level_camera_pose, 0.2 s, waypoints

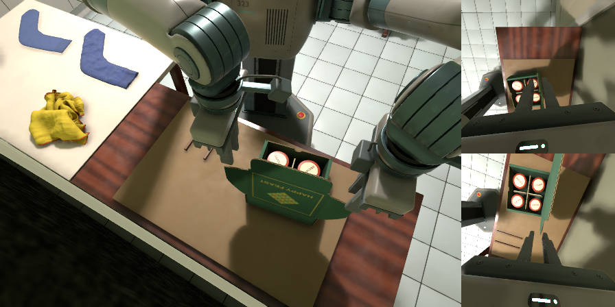R -37 475 255, 1 100 0, -32 0 -95, 22. L 186 481 156, 0 100 1, -36 1 -93, 22. Camera 746, -7 88 47, 100 7 0
R491619314501600500468500405022 L546620289500600501464501407022

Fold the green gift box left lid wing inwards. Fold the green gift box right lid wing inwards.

R490620311500600500465500406022
